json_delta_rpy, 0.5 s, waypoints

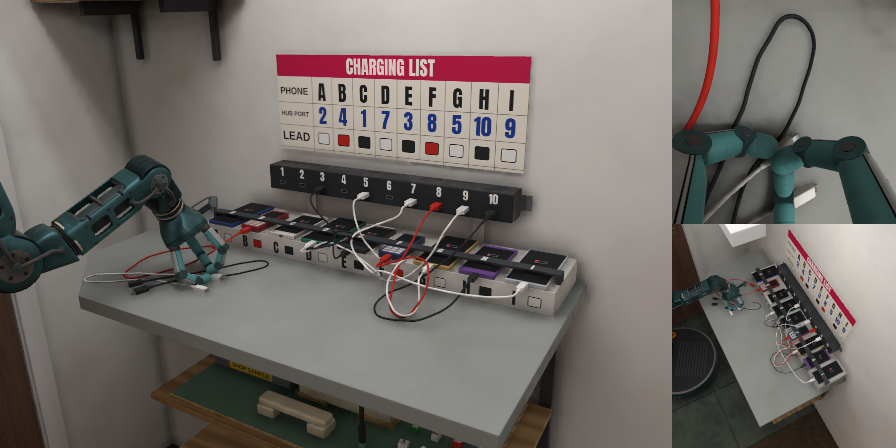R 484 71 6, 39 -31 -87, -20 -95 25, 9, tips 0 -15 137, -3 -2 129, -17 10 136. Base. Camera 146 -1018 491, 46 82 -33, 87 -50 -3

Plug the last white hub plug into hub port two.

{"arm": {"position": {"x": -0.3, "y": 0.0, "z": 10.6}, "rotation": {"roll": 0.0, "pitch": 0.0, "yaw": -0.1}, "grip": 0.00, "thumb": {"thumb_x": 0.0, "thumb_y": 6.5, "thumb_z": -2.9}, "index": {"index_x": 3.7, "index_y": 1.8, "index_z": 3.9}, "middle": {"middle_x": 7.8, "middle_y": -4.9, "middle_z": -3.3}}}
